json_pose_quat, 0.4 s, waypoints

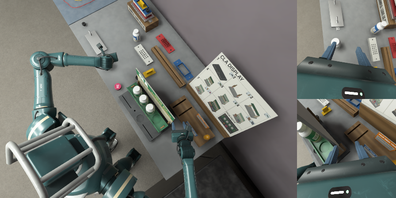R 471 -263 1003, 55 48 -68, 65 -76 -1, 52. L 554 332 1035, 40 50 -77, 79 -61 2, 62. Base. Camera 261 -214 2005, 22 18 -96, 61 -80 -1
{"right": {"position": [0.471, -0.263, 1.003], "rotation": [0.142, -0.861, -0.317, -0.373], "gripper": 0.052}, "left": {"position": [0.554, 0.332, 1.035], "rotation": [0.143, -0.844, -0.417, -0.306], "gripper": 0.062}, "base": [0.000, 0.000, 0.000]}

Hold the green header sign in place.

{"right": {"position": [0.471, -0.262, 1.004]}, "left": {"position": [0.554, 0.331, 1.034]}, "base": [-0.002, -0.006, 0.016]}
